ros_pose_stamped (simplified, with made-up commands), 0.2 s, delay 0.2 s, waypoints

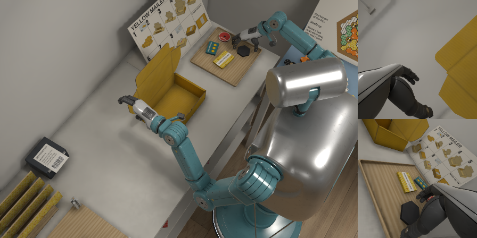R 451 -448 834, 0 0 -100, 92 39 0, 82, tips 15 -2 124, 21 95 126, 4 95 126. L 596 202 1049, 71 0 -71, -71 0 -71, 73, tips 15 -3 124, 21 -91 126, 4 -91 125. Base. Camera 42 718 2365, 26 -39 -88, -82 -57 1
right_pose: {position: {x: 0.4506, y: -0.4475, z: 0.8344}, orientation: {x: -0.552, y: -0.834, z: 0.000, w: 0.001}}
right_gripper: {position: 0.0823}
right_thumb: {thumb_x: 0.0147, thumb_y: -0.0019, thumb_z: 0.1245}
right_index: {index_x: 0.0212, index_y: 0.0953, index_z: 0.1257}
right_middle: {middle_x: 0.0038, middle_y: 0.0955, middle_z: 0.1255}
left_pose: {position: {x: 0.5956, y: 0.2016, z: 1.0487}, orientation: {x: -0.652, y: 0.655, z: -0.270, w: 0.270}}
left_gripper: {position: 0.0732}
left_thumb: {thumb_x: 0.0151, thumb_y: -0.0027, thumb_z: 0.1245}
left_index: {index_x: 0.0214, index_y: -0.0908, index_z: 0.1255}
left_middle: {middle_x: 0.0041, middle_y: -0.0909, middle_z: 0.1251}
base: {forward: 0.0000, left: 0.0000, turn_left: 0.000}

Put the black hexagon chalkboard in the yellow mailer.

right_pose: {position: {x: 0.4506, y: -0.4476, z: 0.8194}, orientation: {x: -0.553, y: -0.833, z: 0.002, w: -0.004}}
right_gripper: {position: 0.0775}
right_thumb: {thumb_x: 0.0147, thumb_y: 0.0021, thumb_z: 0.1245}
right_index: {index_x: 0.0212, index_y: 0.0923, index_z: 0.1257}
right_middle: {middle_x: 0.0038, middle_y: 0.0915, middle_z: 0.1255}
left_pose: {position: {x: 0.5955, y: 0.2013, z: 1.0480}, orientation: {x: -0.649, y: 0.657, z: -0.270, w: 0.270}}
left_gripper: {position: 0.0730}
left_thumb: {thumb_x: 0.0152, thumb_y: -0.0026, thumb_z: 0.1245}
left_index: {index_x: 0.0213, index_y: -0.0910, index_z: 0.1255}
left_middle: {middle_x: 0.0042, middle_y: -0.0912, middle_z: 0.1250}
base: {forward: -0.0003, left: 0.0002, turn_left: 0.000}
